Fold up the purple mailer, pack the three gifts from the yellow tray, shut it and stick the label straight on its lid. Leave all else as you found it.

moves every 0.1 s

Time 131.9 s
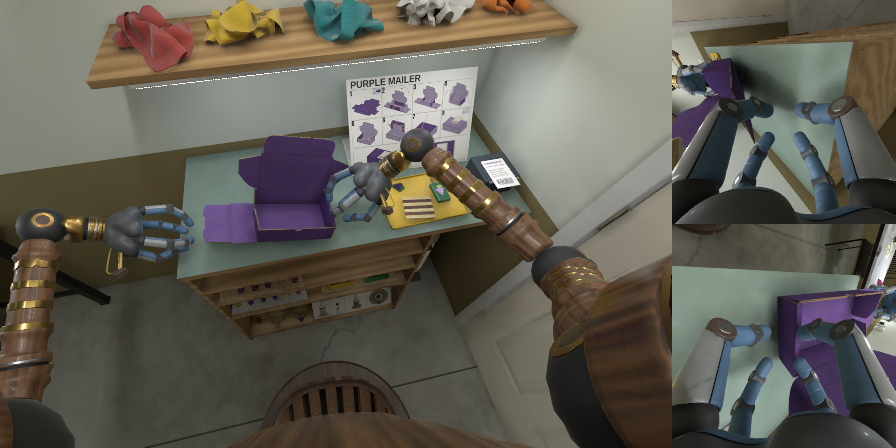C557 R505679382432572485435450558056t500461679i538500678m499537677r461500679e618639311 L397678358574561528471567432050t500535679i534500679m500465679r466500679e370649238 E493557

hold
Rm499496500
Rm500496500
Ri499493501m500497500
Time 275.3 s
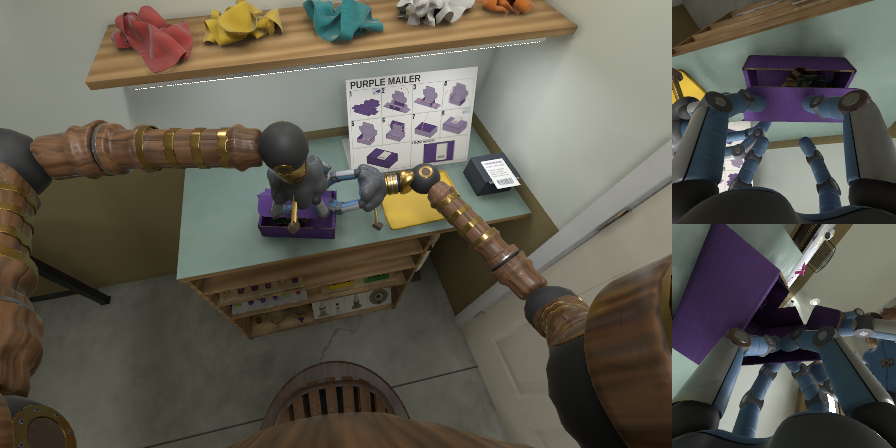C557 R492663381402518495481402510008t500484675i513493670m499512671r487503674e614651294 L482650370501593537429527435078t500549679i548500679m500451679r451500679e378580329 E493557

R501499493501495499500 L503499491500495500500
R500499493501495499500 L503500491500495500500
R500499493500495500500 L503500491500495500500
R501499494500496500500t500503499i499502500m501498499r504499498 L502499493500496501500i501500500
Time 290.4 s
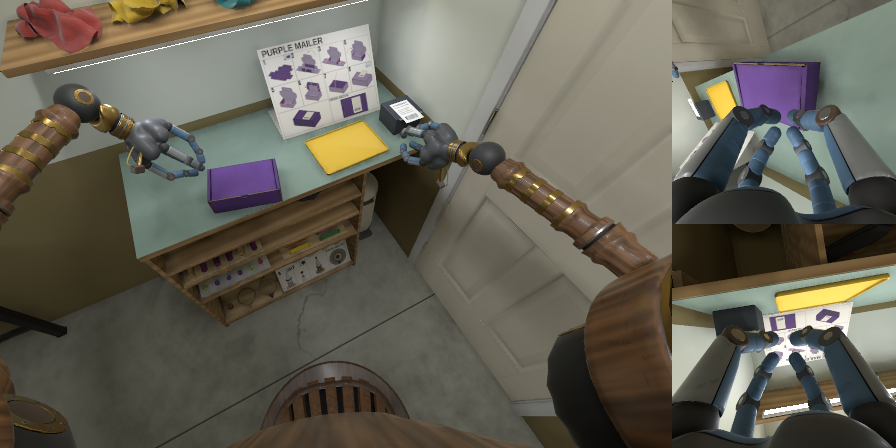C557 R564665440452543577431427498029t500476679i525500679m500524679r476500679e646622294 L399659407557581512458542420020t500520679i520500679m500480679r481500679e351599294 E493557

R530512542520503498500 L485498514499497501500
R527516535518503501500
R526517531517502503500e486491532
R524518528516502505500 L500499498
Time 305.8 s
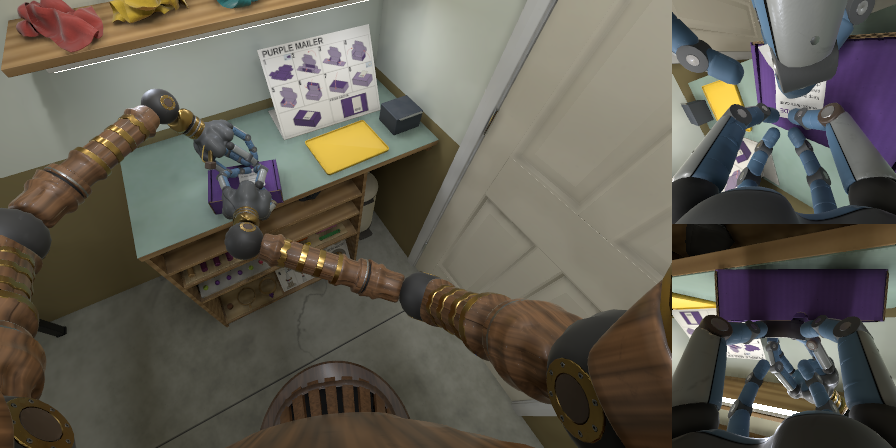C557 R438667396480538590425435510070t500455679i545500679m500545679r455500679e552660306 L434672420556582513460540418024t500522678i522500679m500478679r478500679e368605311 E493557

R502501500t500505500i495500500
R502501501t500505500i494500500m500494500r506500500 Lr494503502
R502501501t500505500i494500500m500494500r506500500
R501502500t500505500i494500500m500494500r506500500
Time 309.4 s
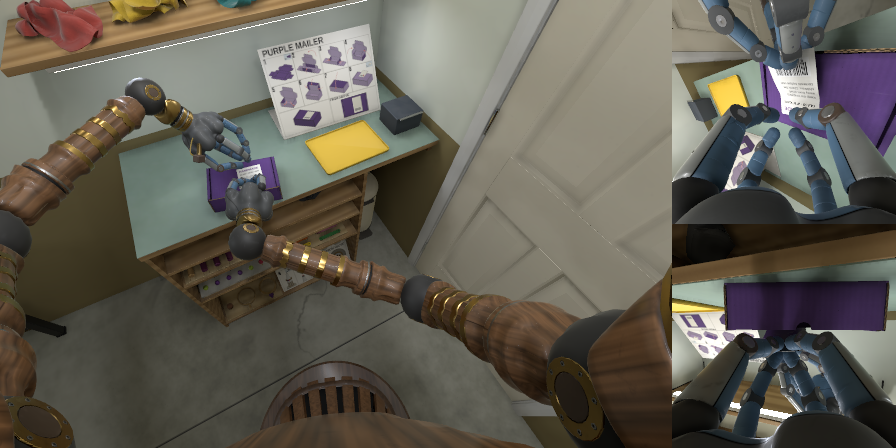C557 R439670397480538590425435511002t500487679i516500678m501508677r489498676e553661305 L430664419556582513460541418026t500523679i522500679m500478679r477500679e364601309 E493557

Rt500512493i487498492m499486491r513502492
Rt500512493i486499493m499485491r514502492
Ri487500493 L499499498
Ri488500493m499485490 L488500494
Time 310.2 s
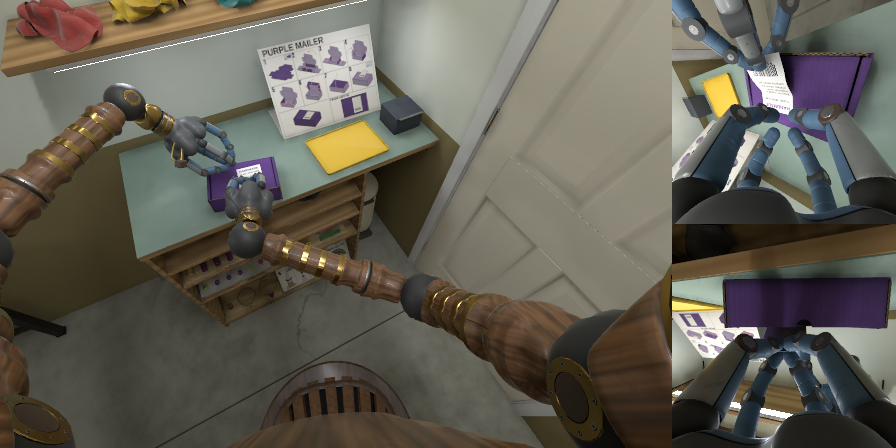C557 R439669398480538590425435510001t500487679i513499677m501508677r489499677e553660306 L418666415556582514461541417025t500522679i522500679m500478679r478500679e359602302 E493557

R500492505i491502495 L486520492
R500492505m498483489 L494517495
R500492505 L498510498
R500491504 L501507499
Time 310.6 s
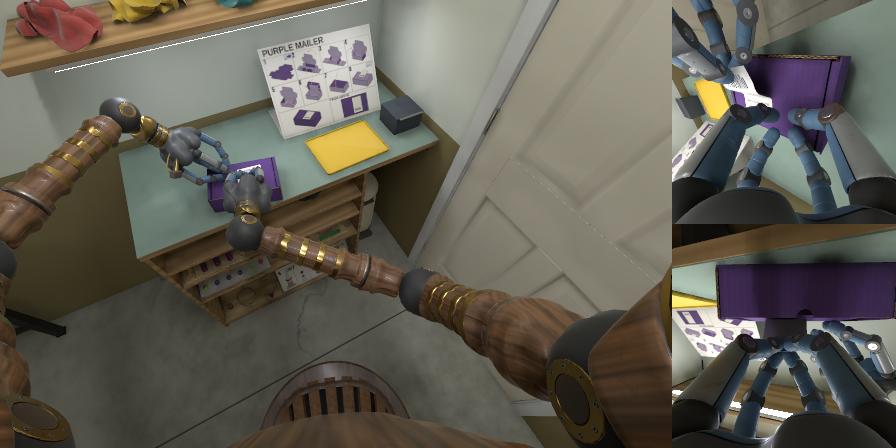C557 R439666400480538590425435511001t500488679i513499677m501508677r490499677e552659308 L413672413556582514462541417024t500521678i522500679m500478679r479499679e359606299 E493557

R500491504 L501507499
R499492505t499507495i497503498m497488492r508501495e498493511 Lt500503502r498502501
R499491506i497504498m497487492e498492512
R500489506t499508495i496503498m499491495 Lt500505503r496504502
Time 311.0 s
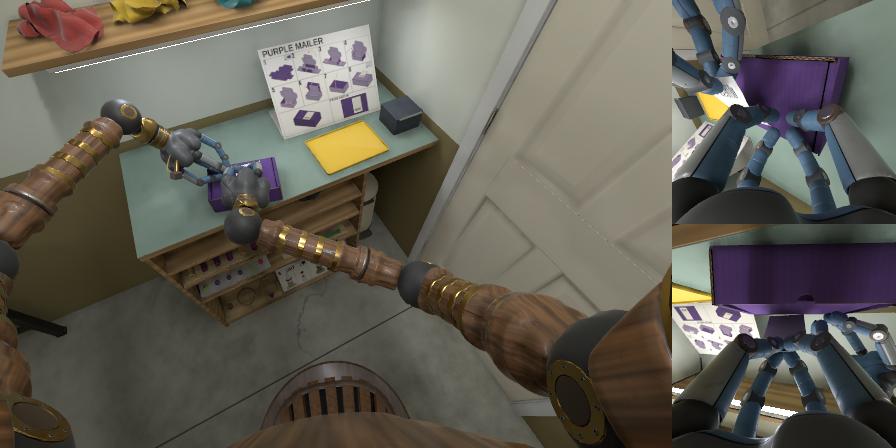C557 R438662403480537590425435510001t500487678i513499677m501508677r489499677e551656313 L413673413556582514462541417021t500518677i522500679m500478679r480497678e359606300 E493557

R500489505t499508496 Lt500506504
R500489504 Lt500507504r495505502
R500489503 Lt500508505
R500488502 Lt500509505r494505503
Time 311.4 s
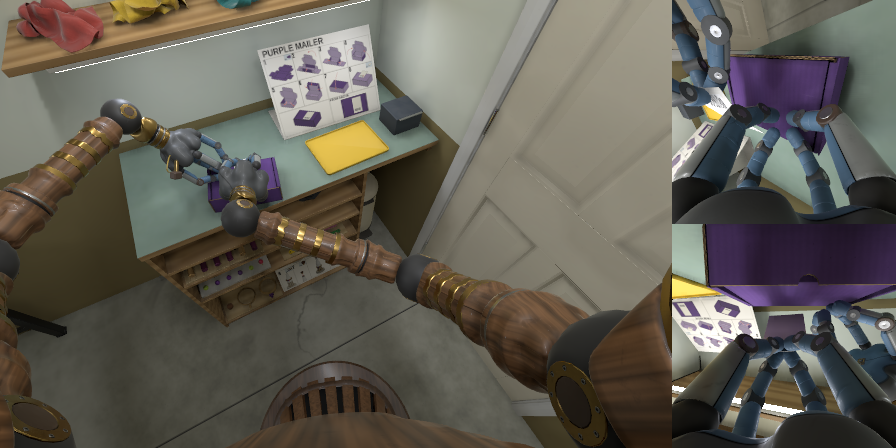C557 R437658405480538590425435511001t500488678i514499677m501509677r489499677e550655315 L413673413556582514462540417021t500518677i522500679m500478679r480499678e359606300 E493557

R501488500 Lt500510505
R501493499 Lr493504503
L502506499t500511504r493504503
Lt500512505r492504503
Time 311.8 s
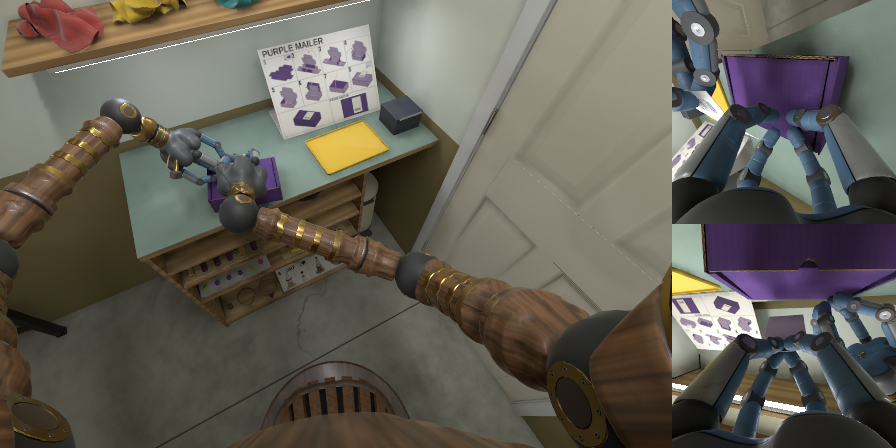C557 R437655405480538590425435510001t500488678i514499677m501509677r489499677e549654316 L413673413556582514462540417022t500519678i522500679m500478679r480500678e359606300 E493557

R501499500
Lt500512505r491504504
Lt500513505
R500501499500501500500
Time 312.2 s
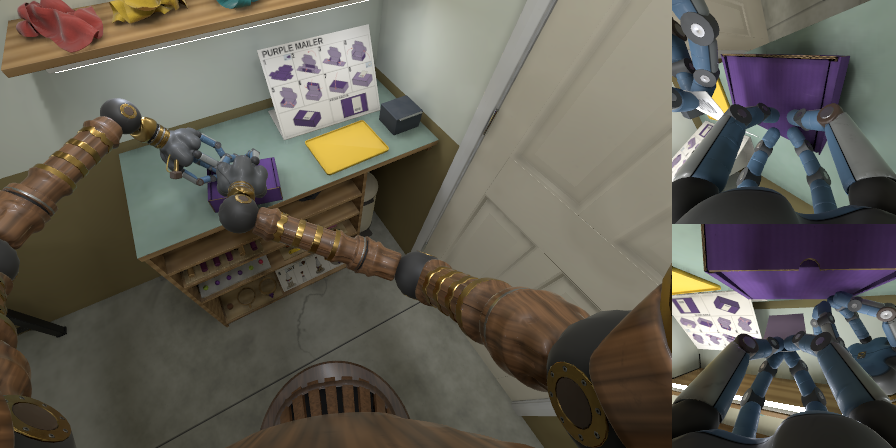C557 R437655405480538590425435511001t500488678i514499677m501509677r489499677e549654316 L413673413556582514462541417022t500520677i522500679m500478679r480501678e359606300 E493557

R497505498500503500500t499508495i497503498 Lt500514506r490504504
R495508498500503500500
R495509497500503500500 Lt500514506r489503505
R497509498500503500500 Lt500515506
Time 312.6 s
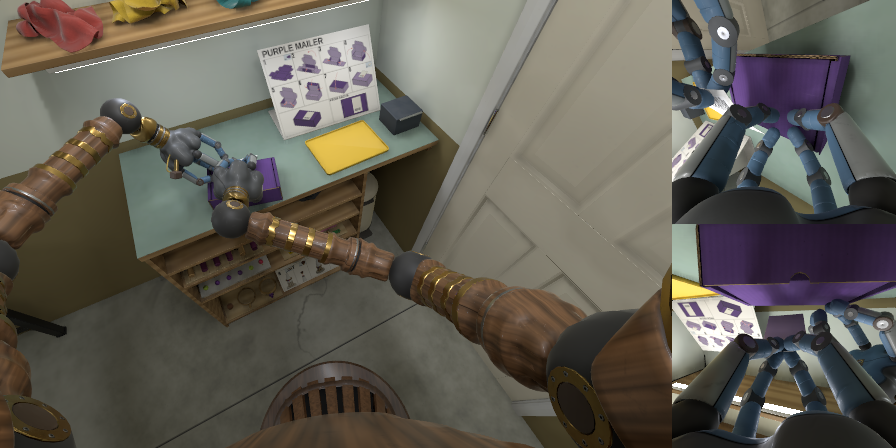C557 R435658404484538591426435514001t500488678i514499677m501509677r489499677e546654316 L413673413556582514462541417023t500520678i522500679m500478679r480501678e359606300 E493557

R498510499500502500500 Lr488503505
R499511499500501500500 Lt500515507r488502505
R501511498 Lt500516507
R502510498 Lr487502505
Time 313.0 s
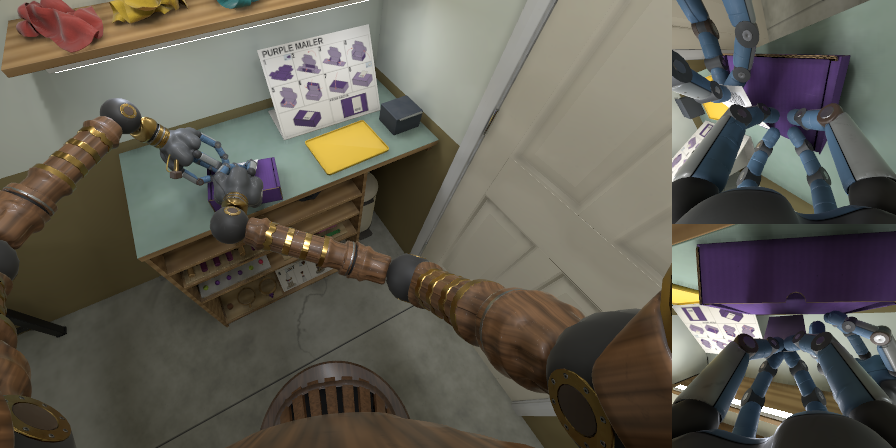C557 R435663404486538592426435515001t500488678i514499677m501509677r489499677e545654315 L413673413556582514462541417023t500521678i522500679m500478679r480501678e359606300 E493557

R502510498
R501511497 Lt500517507r487501505
R501510496e501501499 Lr486501505
R502510496t499508495i497504498e501501500
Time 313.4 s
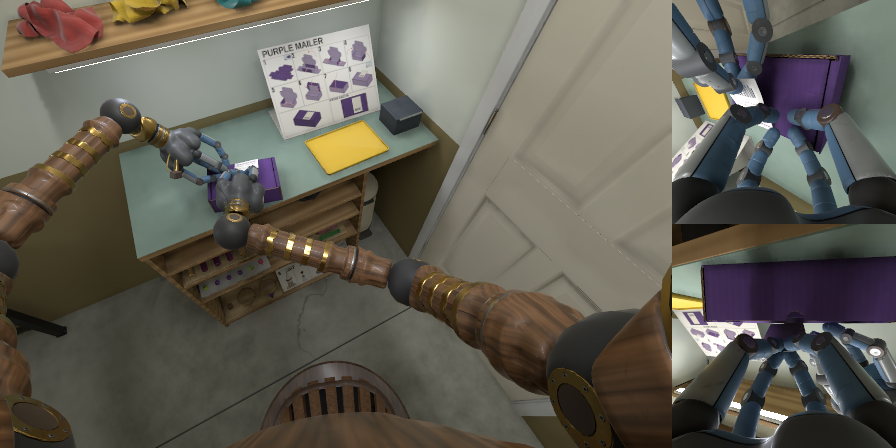C557 R435668403486538591426435515001t500488678i514499677m501509677r489499676e545655313 L413673413556582514462541417023t500521678i522500679m500478679r479501678e359606300 E493557

R502510497t499508495i497504499
R501507497t498508495m500488493 Lt500517506
R501503497t498508496 Lr486500506
Rt498508496
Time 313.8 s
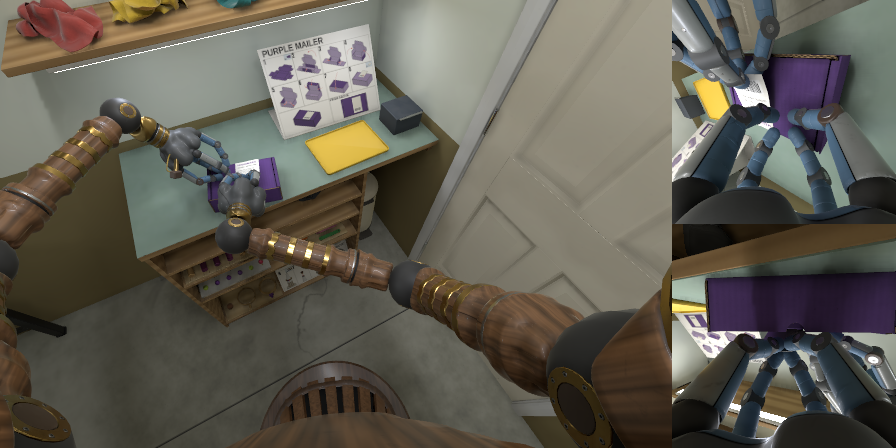C557 R435671402486538591426435515001t500488678i514499677m501509677r489499677e546656312 L413672413556582514462541417024t500521678i522500679m500478679r479501678e359606300 E493557

Rt498508495
R501499500t498508495 Lr485500506
Rt498508495
Rt498507496
Rt498507496m499487492 Lr485499506
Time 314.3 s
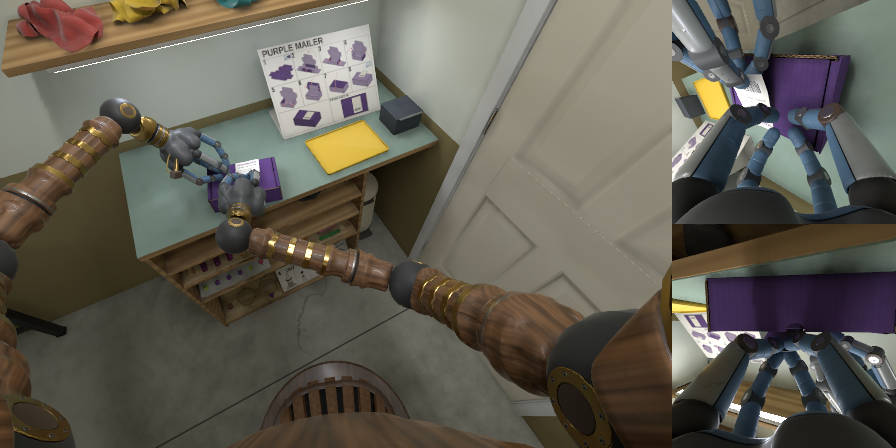C557 R435671402486538591426435515001t500488678i514499677m501509677r489499676e546656312 L413672413556582515462541417024t500522678i522500679m500478679r479501679e359606300 E493557

R501499500t498507496
Rt498507496 Lt500516506
Rt498507496 Lr484499506
Rt498507496
R500499500t498507496 Lt500515506
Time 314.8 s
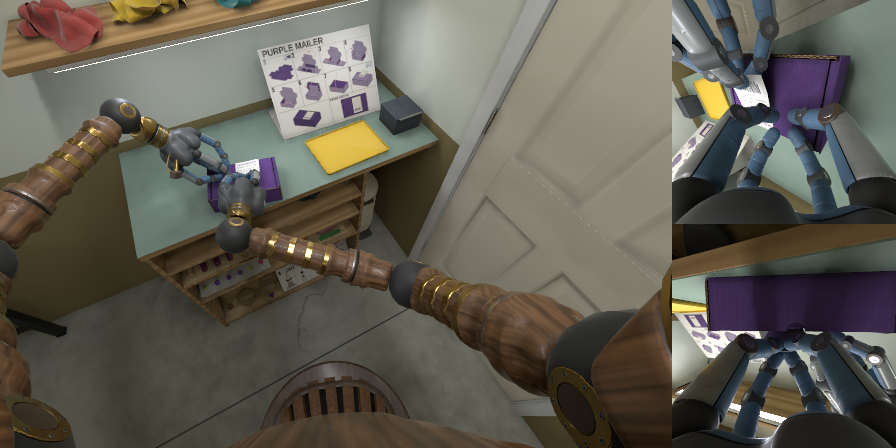C557 R435671402486538591426435515001t500488678i514499677m501509677r489499677e546656312 L413672413556582515462541417024t500522678i522500679m500478679r479501679e359606300 E493557

R501494501500501500500t498507496m499486491
R501488501t498507496 Lr484499506
R501485501t498507496
R501486500t498507496
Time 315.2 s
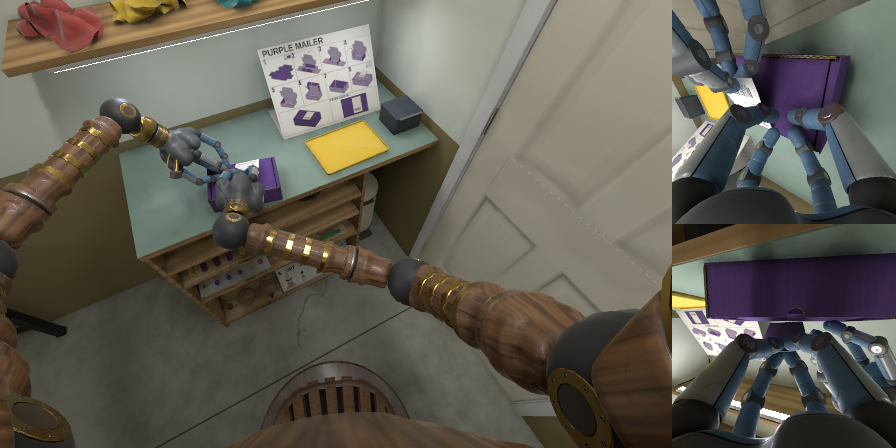C557 R435666402486538592426435516001t500488678i514499677m501508677r489499677e545655313 L413672413556582514462541417024t500521678i522500679m500478679r479500679e359606300 E493557

R502494498t498507496 Lr483498506
R502503495t498507496
R502509495t498507496
R502510496t498507496
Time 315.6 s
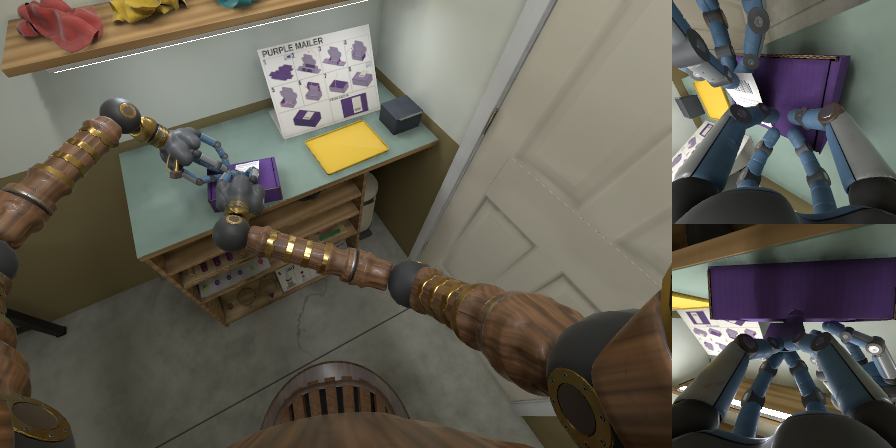C557 R436667401486538592426435516001t500488678i514499677m501508677r489499677e545656312 L413672413556582514462541417024t500521678i522500679m500478679r478499679e359606300 E493557

R502510497t498507496
R501509497t498507496 Lt500514506r484500506
R501505498t498506496
Rt498506496
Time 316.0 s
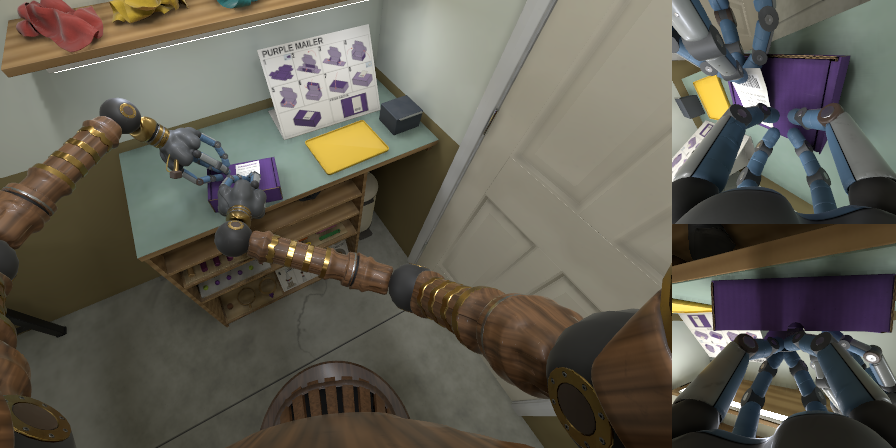C557 R436671400487538592426435516001t500488678i514499677m501508677r489499676e546657310 L413672413556582514462541417024t500521678i522500679m500478679r478499679e359606300 E493557

Rt498507496
Rt498507497 Lr484501506
Rt498507497 L502506499
Rt498507496 L507496501500501500500e502494507
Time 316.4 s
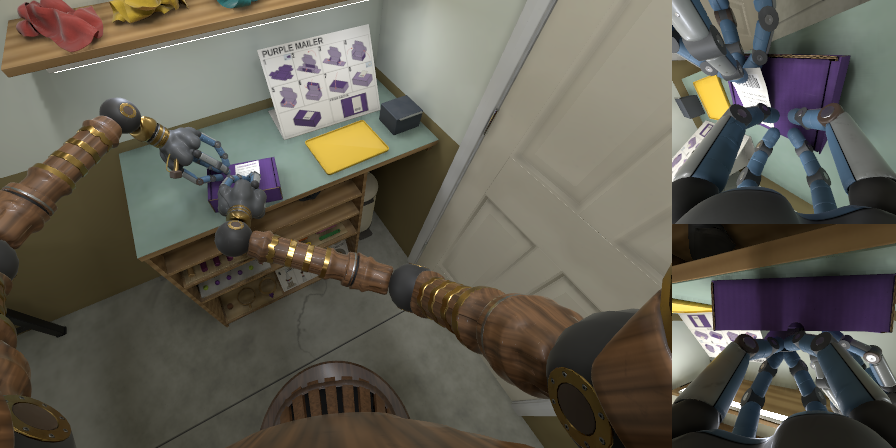C557 R436671400486538592426435516001t500488679i514499677m501508677r489499677e546657310 L413672413556582514462541417025t500523679i522500679m500478679r476499679e359606300 E493557

Rt498507496 L513486504500503500500r484501506e504489512
Rt498507496 L522487508500507500500t500509503r488501504
R502499499t498506496 L529492511500510500500t500496498r500501500
Rt498506496 L532496512500512501500t500489496r511500496
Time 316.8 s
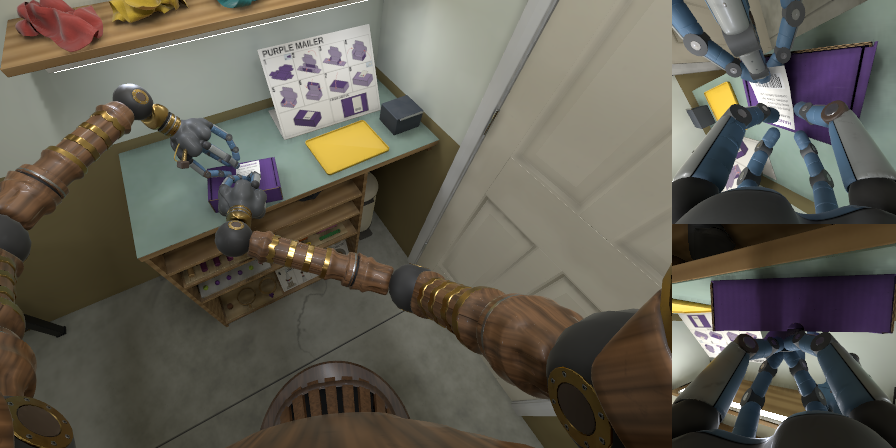C557 R436671400487538592426435516001t500488678i514499677m501508677r489499676e546657310 L423668417557582507452540422034t500532682i522500679m500478679r464501684e363602307 E493557

Rt498506496 L531499512500511501500t500489496r514500495
Rt498507497 L526506510500509500500
Rt498507497 L519513507500507500500r506500498
Rt498507497 L510513503e515502512
